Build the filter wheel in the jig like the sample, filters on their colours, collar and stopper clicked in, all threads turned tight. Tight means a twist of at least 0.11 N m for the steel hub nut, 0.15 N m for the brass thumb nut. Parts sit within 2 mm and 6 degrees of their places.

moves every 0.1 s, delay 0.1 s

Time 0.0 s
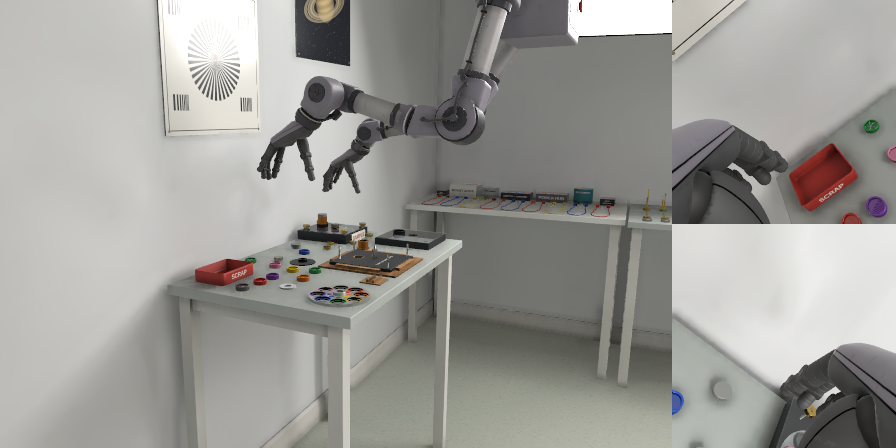C512 R504563706500600500412500547096t515488623i526605624m505606625r484606622l460602603e595498657 L472540594500600500588500453096t515512623i526395624m505394625r484394622l460398603e568508555

hold
R500497500500496500500
R500493500500491500500
R500489500500480500500
R500486500500468500500
R500484501500461500500
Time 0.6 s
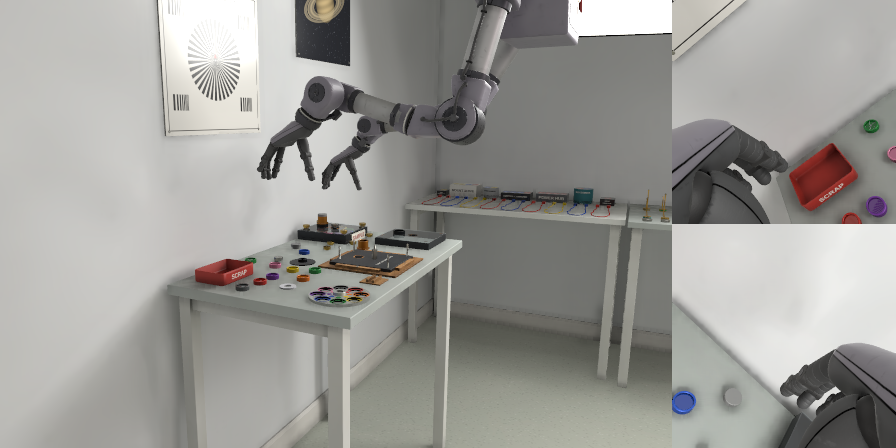C512 R504560705500600500404500527096t515488623i526605624m505606625r484606622l460602603e596498659 L472540594500600500588500453096t515512623i526395624m505394625r484394622l460398603e568508555

R499484501500461500500
R500487500499469500500
R500491500499478500500
R500495500499487500500
hold
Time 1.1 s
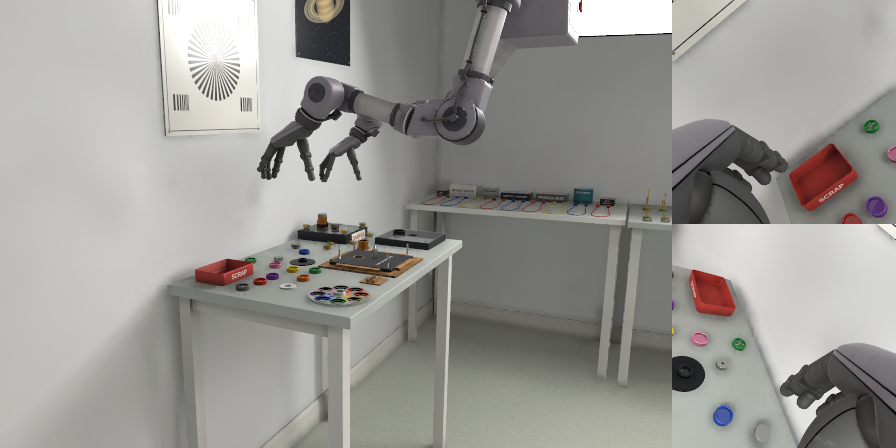C512 R504553706500600500404500473096t515488623i526605624m505606625r484606622l460602603e594496670 L472540594500600500588500453096t515512623i526395624m505394625r484394622l460398603e568508555

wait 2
R500500501
Rm500498500
Rm500481499r501490501l500498501
Rm500456485r504458494l505476507
Ri500499500m500445462r505437467l511447495
